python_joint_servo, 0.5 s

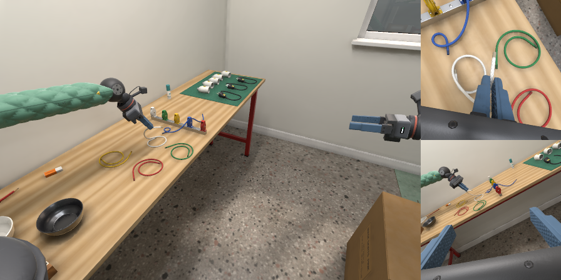R joints 51 36 -38 94 -64 59 -38, 859 -89 1066, 10 97 -20, 96 -15 -23, 110. L joints 72 87 -78 100 -76 56 -35, 715 642 924, 39 -33 -86, -66 -75 -1, 5. Torso joints 629. Camera 139 45 1406, 72 38 -58, 46 -89 0
right.servo_j([0.893, 0.627, -0.657, 1.640, -1.123, 1.034, -0.660])
right.gripper.move(0.110)
left.servo_j([1.254, 1.520, -1.369, 1.740, -1.319, 0.985, -0.612])
left.gripper.move(0.005)
torso.move(0.629)

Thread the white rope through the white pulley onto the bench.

right.servo_j([0.893, 0.626, -0.658, 1.639, -1.123, 1.034, -0.660])
left.servo_j([1.339, 1.553, -1.231, 1.760, -1.362, 1.111, -0.406])
left.gripper.move(0.000)
